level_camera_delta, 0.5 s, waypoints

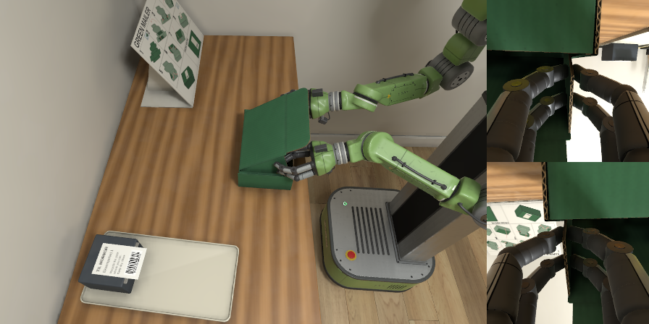R 120 754 707, -94 30 14, -15 0 -99, 0, tips 18 -7 145, 18 5 146, -18 7 146, -18 -6 146. L 102 752 486, -95 32 -2, 2 1 -100, 0, tips 19 8 146, 18 -5 146, -18 -5 146, -18 7 146. Base. Camera 867, 0 83 55, 100 0 0

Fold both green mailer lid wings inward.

R499501501501500501500t500522488i500468479m500468479r500532479 L501504500499501502500t500476487i500533477m500532479r500470481 B500500500
